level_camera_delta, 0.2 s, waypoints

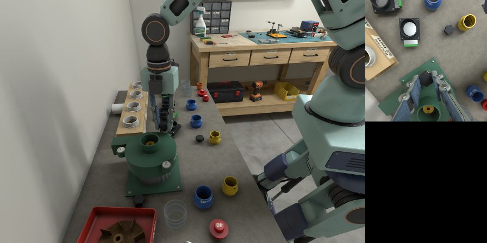R -68 359 509, -1 100 -1, 98 1 -21, 28. Base. Camera 505, -1 57 82, 100 2 0

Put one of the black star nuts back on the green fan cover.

R501502500500555499472 B500500500
